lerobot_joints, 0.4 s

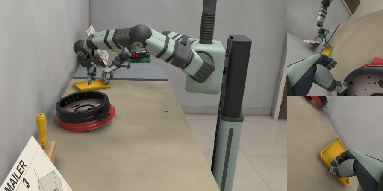R joints 100 51 56 70 21 -24 -94, 622 -312 23, 10 8 -99, 76 64 13, 4, tips 13 35 104, 17 53 105, 4 50 105, -11 48 102. L joints 123 23 37 67 11 -61 -95, 582 133 167, 0 0 -100, -2 100 0, 56, tips 13 -5 104, 17 -74 105, 3 -74 106, -11 -74 102. Torso joints 679. Base. Camera 117 1539 611, 14 -93 -33, -99 -16 5
{"right_j1.pos": 100.0, "right_j2.pos": 51.2, "right_j3.pos": 56.4, "right_j4.pos": 70.3, "right_j5.pos": 21.3, "right_j6.pos": -24.2, "right_j7.pos": -94.0, "right_grip.pos": 5, "right_thumb_x.pos": 12.9, "right_thumb_y.pos": 34.8, "right_thumb_z.pos": 104.0, "right_index_x.pos": 17.4, "right_index_y.pos": 53.4, "right_index_z.pos": 104.6, "right_middle_x.pos": 3.6, "right_middle_y.pos": 49.8, "right_middle_z.pos": 105.1, "right_ring_x.pos": -10.5, "right_ring_y.pos": 48.2, "right_ring_z.pos": 101.8, "left_j1.pos": 123.1, "left_j2.pos": 22.8, "left_j3.pos": 37.2, "left_j4.pos": 67.3, "left_j5.pos": 11.3, "left_j6.pos": -61.1, "left_j7.pos": -95.1, "left_grip.pos": 70, "left_thumb_x.pos": 12.8, "left_thumb_y.pos": -4.7, "left_thumb_z.pos": 104.2, "left_index_x.pos": 17.5, "left_index_y.pos": -73.8, "left_index_z.pos": 104.9, "left_middle_x.pos": 3.3, "left_middle_y.pos": -73.7, "left_middle_z.pos": 105.6, "left_ring_x.pos": -10.7, "left_ring_y.pos": -74.3, "left_ring_z.pos": 101.9, "t1.pos": 678.8, "forward.pos": 0.0, "left.pos": 0.0, "turn_left.pos": 0.0}

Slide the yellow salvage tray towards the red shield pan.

{"right_j1.pos": 100.0, "right_j2.pos": 51.2, "right_j3.pos": 56.4, "right_j4.pos": 70.3, "right_j5.pos": 21.3, "right_j6.pos": -24.2, "right_j7.pos": -94.0, "right_grip.pos": 0, "right_thumb_x.pos": 14.5, "right_thumb_y.pos": 51.9, "right_thumb_z.pos": 96.5, "right_index_x.pos": 17.4, "right_index_y.pos": 43.3, "right_index_z.pos": 101.9, "right_middle_x.pos": 3.6, "right_middle_y.pos": 43.7, "right_middle_z.pos": 102.6, "right_ring_x.pos": -9.8, "right_ring_y.pos": 46.0, "right_ring_z.pos": 100.7, "left_j1.pos": 123.1, "left_j2.pos": 22.8, "left_j3.pos": 37.1, "left_j4.pos": 67.4, "left_j5.pos": 11.3, "left_j6.pos": -61.0, "left_j7.pos": -95.1, "left_grip.pos": 70, "left_thumb_x.pos": 12.4, "left_thumb_y.pos": -4.8, "left_thumb_z.pos": 104.3, "left_index_x.pos": 17.4, "left_index_y.pos": -73.9, "left_index_z.pos": 104.9, "left_middle_x.pos": 3.3, "left_middle_y.pos": -73.7, "left_middle_z.pos": 105.5, "left_ring_x.pos": -10.8, "left_ring_y.pos": -74.4, "left_ring_z.pos": 101.9, "t1.pos": 678.8, "forward.pos": -0.1, "left.pos": 0.2, "turn_left.pos": 0.0}
